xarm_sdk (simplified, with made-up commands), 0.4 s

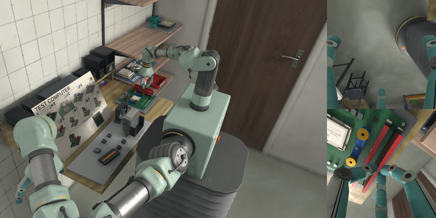R 493 -592 67, 2 0 -100, -2 -100 0, 4, tips 0 -17 145, 6 3 146, -6 3 147. L 329 427 308, 0 0 -100, 30 -95 0, 142, tips 0 82 147, 71 -41 147, -71 -41 147. Base. Camera -89 765 1011, 24 -76 -60, -92 -38 12
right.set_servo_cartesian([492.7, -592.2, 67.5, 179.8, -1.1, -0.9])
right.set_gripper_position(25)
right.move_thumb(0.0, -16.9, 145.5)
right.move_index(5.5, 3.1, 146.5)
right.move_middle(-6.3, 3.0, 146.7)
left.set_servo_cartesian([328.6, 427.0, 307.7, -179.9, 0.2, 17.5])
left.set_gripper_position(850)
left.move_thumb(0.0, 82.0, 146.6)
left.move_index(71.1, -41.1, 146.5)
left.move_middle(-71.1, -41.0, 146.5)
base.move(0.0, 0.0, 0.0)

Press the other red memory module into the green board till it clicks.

right.set_servo_cartesian([493.4, -592.4, 85.2, 179.9, -1.1, -0.9])
right.set_gripper_position(21)
right.move_thumb(0.0, -15.7, 144.7)
right.move_index(6.8, 3.8, 145.5)
right.move_middle(-7.5, 3.7, 145.6)
left.set_servo_cartesian([328.8, 426.8, 307.5, -180.0, 0.3, 17.5])
base.move(-0.2, 0.1, 0.0)
